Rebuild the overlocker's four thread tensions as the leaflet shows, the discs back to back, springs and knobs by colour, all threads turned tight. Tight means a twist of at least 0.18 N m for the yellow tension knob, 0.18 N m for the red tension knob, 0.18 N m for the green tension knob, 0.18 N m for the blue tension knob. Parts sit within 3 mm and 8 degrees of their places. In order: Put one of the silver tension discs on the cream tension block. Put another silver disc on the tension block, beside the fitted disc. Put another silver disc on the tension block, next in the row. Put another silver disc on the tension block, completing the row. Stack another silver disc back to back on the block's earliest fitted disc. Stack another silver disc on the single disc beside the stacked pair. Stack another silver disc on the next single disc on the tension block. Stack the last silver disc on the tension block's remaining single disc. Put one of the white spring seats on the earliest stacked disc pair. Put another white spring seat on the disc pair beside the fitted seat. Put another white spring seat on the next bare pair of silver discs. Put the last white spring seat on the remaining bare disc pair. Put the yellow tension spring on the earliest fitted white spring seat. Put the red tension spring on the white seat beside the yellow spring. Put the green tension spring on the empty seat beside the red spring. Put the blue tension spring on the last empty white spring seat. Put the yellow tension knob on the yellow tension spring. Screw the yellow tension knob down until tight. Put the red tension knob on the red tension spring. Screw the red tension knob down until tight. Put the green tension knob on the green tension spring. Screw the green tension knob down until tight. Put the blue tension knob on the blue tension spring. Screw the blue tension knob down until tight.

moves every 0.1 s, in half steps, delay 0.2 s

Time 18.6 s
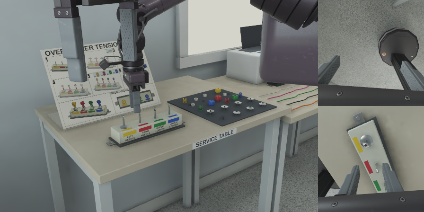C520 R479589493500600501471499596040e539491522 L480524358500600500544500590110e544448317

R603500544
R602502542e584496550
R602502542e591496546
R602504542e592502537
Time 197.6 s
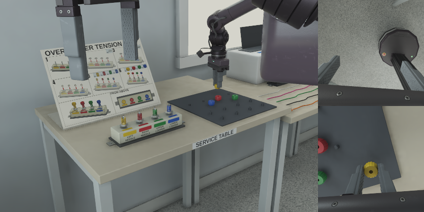C520 R561603599500600500461500592025e604501548 L480524359500600500544500590110e543448317

R434478419500408500500
R431482416500406500500
R431482416500406500500
R432482418500406500500
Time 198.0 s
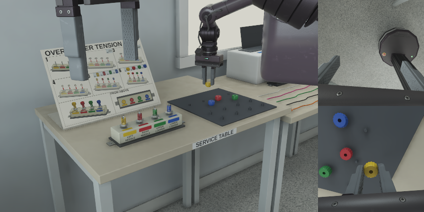C520 R547597583500600500411500545025e606498548 L480524358500600500544500590110e543448317

R434482418498408501500
R434482418498408501500e450480500
R434484418500406500500
R432482418500406500500
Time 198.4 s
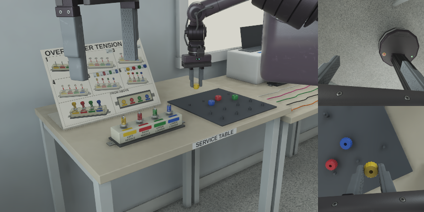C520 R532593565500600500403500474025e599496549 L480524358500600500544500590110e543448317

R432482418500408500500
R434482418500408500500
R434484418498406501500
R434486418498406501500e422476477
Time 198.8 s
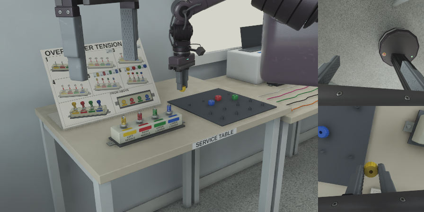C520 R516590547500600501445501417025e586491548 L480524358500600500544500590110e544449317

R434488418500408500500e418476470
R432492420500408500500e416478463
R432494418498408501500
R432494418499406502500
